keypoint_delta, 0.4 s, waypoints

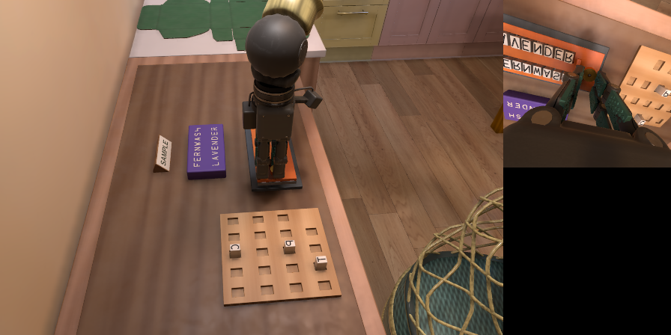R 38 496 518, 0 100 0, 7 0 -100, 22. Camera 555, 1 70 71, 100 -1 0

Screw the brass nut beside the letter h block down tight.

R499500501500501510501501489
